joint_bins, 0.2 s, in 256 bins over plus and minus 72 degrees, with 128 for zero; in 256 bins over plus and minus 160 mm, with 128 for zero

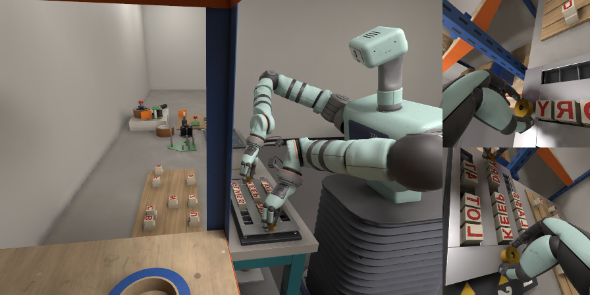R joints 117 64 -107 119 76 -40 63, 518 -79 39, 1 0 -100, 72 69 0, 19, tips 13 18 104, 13 62 106, 6 37 61. L joints 110 59 -95 120 102 -113 166, 521 172 40, 0 0 -100, -75 -67 0, 19, tips 13 -17 104, 13 -62 105, 5 -37 62. Torso joints 137. Base. Camera 744 680 470, -15 -92 -37, -99 16 2

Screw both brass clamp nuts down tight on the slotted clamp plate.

129 128 127 127 132 131 121 49 127 131 129 128 123 129 128 128 128 129 127 127 127 130 127 131 50 128 125 128 128 132 128 128 128 128 128 128 128 128
